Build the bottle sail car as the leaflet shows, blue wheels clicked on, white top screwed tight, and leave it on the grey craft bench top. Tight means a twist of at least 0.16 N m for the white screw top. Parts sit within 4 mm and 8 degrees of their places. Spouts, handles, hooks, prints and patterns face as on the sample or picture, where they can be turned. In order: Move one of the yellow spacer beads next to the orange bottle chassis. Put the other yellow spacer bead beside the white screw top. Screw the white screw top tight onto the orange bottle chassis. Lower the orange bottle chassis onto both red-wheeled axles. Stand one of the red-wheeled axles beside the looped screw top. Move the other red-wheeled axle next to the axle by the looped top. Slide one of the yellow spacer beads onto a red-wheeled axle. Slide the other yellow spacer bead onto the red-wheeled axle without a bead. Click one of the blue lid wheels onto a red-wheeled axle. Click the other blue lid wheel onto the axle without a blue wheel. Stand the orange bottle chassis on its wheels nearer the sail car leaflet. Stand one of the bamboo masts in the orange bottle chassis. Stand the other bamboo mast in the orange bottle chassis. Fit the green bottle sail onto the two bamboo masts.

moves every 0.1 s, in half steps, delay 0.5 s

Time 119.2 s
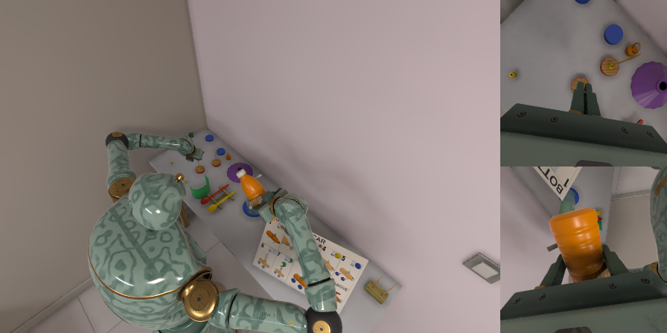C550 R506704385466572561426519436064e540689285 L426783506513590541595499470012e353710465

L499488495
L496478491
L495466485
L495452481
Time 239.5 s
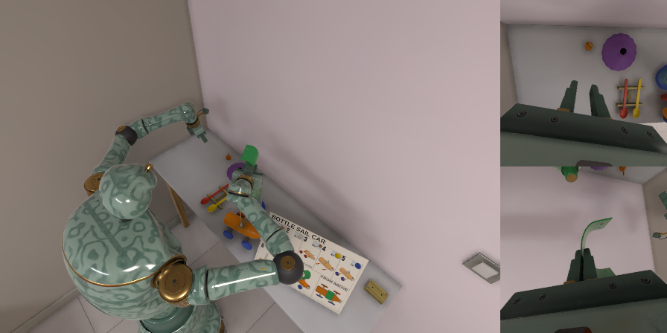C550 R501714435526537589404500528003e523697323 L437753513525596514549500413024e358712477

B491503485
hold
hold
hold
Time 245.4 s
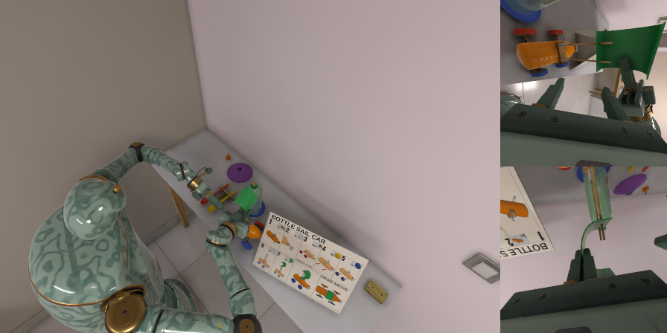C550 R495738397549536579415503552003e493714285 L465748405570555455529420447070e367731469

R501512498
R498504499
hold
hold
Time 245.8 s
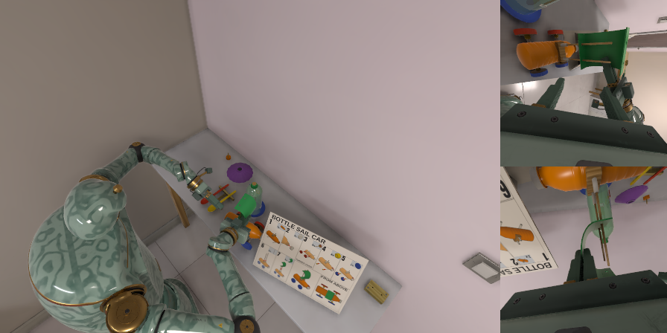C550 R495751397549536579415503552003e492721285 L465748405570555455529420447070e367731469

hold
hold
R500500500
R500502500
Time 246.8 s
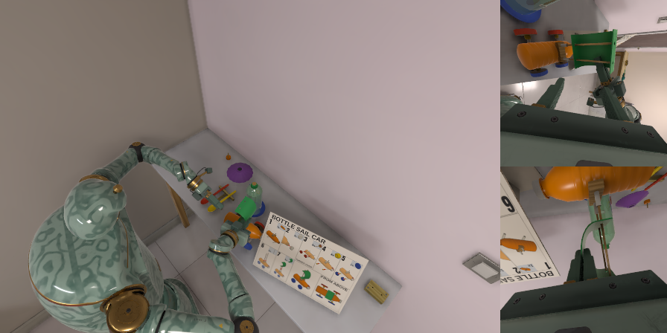C550 R496755397549536579415503552003e491723285 L465748405570555455529420447070e367731469

R498506499
R498502499500498500500
hold
hold
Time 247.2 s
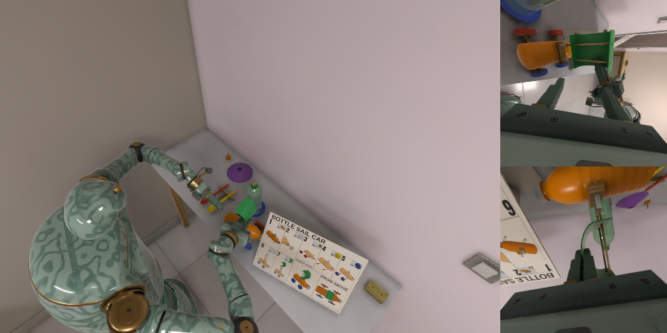C550 R496756397549536579415503552003e491724285 L465748405570555455529420447070e367731469

hold
R500502500
R500506500
R500510500
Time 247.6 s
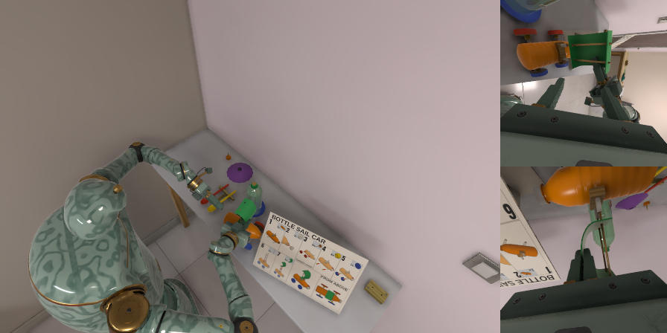C550 R496757397549536579414503552003e491725285 L465748405570555455529420447070e367731469

R500512500502500501500
R498514499
R498516499
R500512500
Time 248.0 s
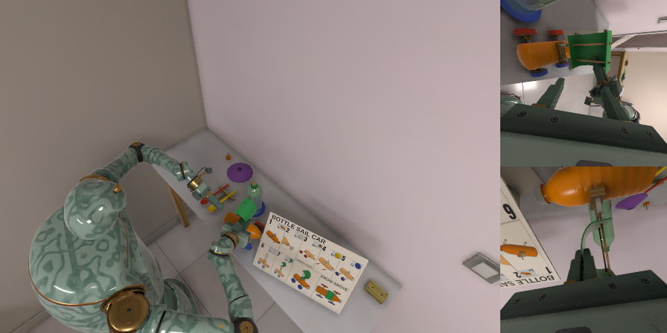C550 R496758397549536580414503551003e491725285 L465748405570555455529420447070e367731469

R500508500
hold
hold
R500500500500500500514 L491494507501500503500
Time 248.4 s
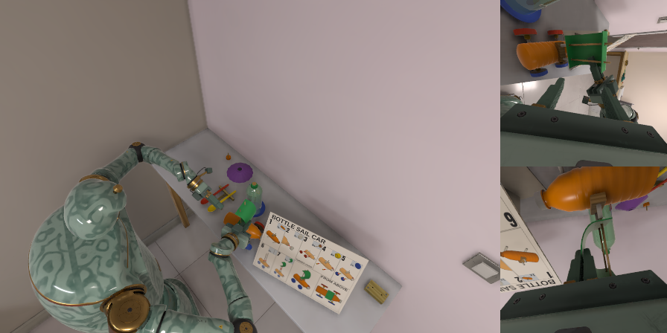C550 R496760397549535580414502551003e490727284 L465748405570555455529420447070e367731469

L479488518502500505500
L458480536506500508500
L440472551508500513500
L424466565512500519500
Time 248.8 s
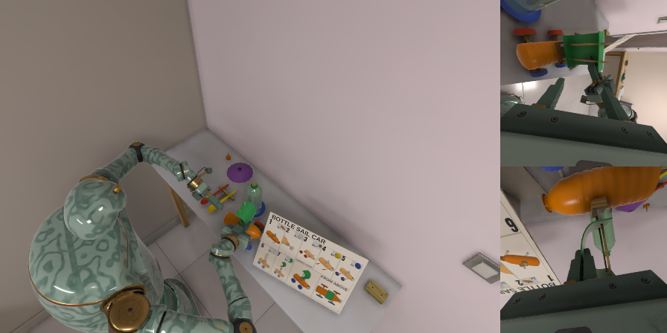C550 R496762397549535580414502551003e490728285 L465748405570555455529420447070e367731469

L413466573514502522500
R496498494 L410470577514502522500
R490494486e501492490 L413474573512502519500
R483488475e501488479 L428480562511500517500
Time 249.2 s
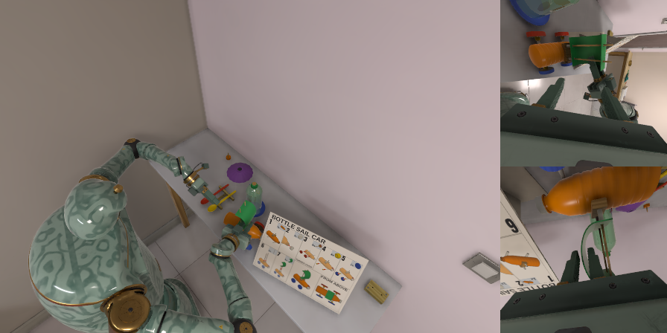C550 R496762397548536580414502551017e490729285 L461746409568558456532422446070e363727471

R480482466 L441488549509500516500
R479478457 L458494534507500511500
R480474448497502501500 L476496521504502508500
R495466441491504507500 L488498509
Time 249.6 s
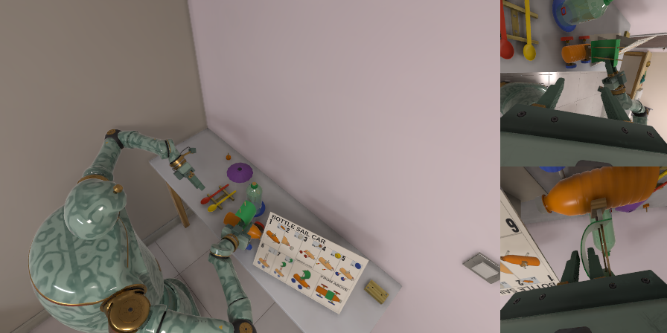C550 R495762396548536580414502551017e490729284 L442739426558573463543434438070e347715474

R516458436485508512515
R539452431479514518500e499420449
R558446425472518524526
R571442419467522529500
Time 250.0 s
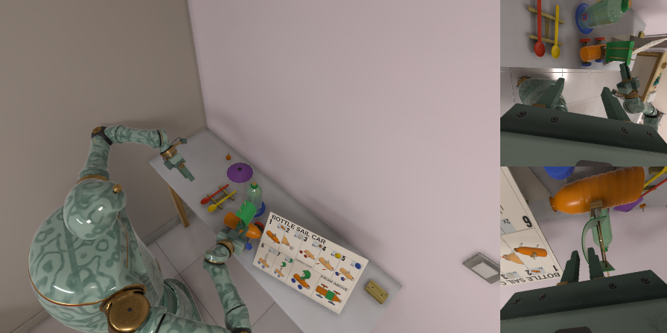C550 R491758388549536580414502551017e489726278 L431737436551579467548442435070e335709472

R576444414464524530513 L500498500
R575446414464522530500
R570450421466522531500
R560458432472518526500
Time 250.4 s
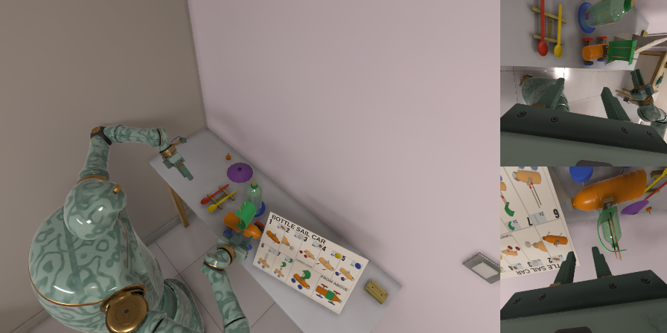C550 R494751376550547573417500556032e489716267 L430737436550580467549443434070e334709472

R547468444478514522500
R531480460485510514500
R519488477489506507500
R508494490495504502500
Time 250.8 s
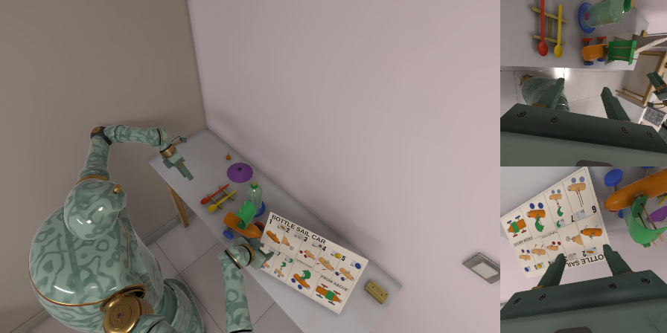C550 R511738356546575548428499570070e485700258 L430737436550580467549443434070e334709472

hold
hold
hold
hold
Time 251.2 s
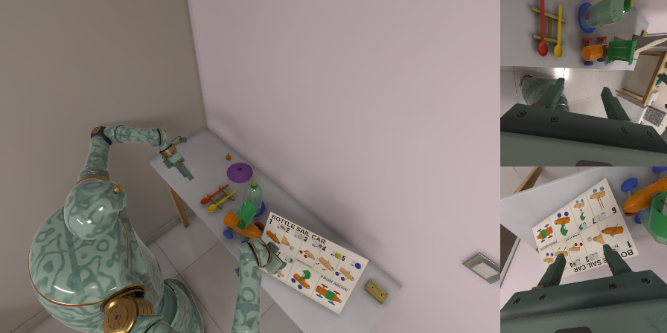C550 R520733346538586533435500576070e484694257 L430737436550580467549443434070e334709472

R500498500
hold
hold
hold
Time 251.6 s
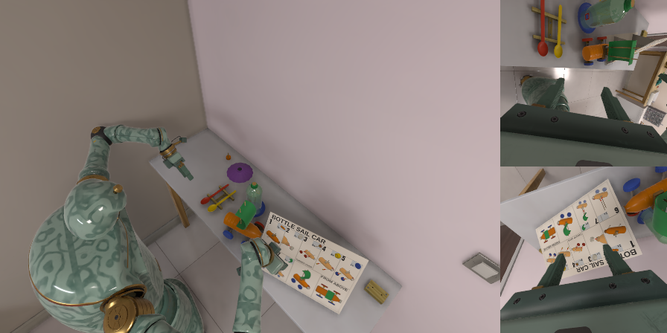C550 R520732345538587531436501576070e484693258 L430737436550580467549443434070e334709472

hold
hold
hold
hold
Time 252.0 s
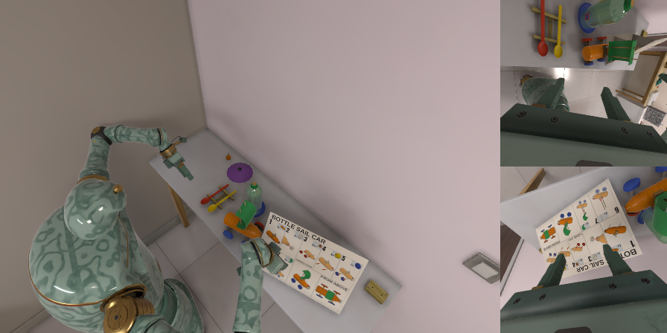C550 R520732346538587531436501577070e484693258 L430737436550580467549443434070e334709472

done
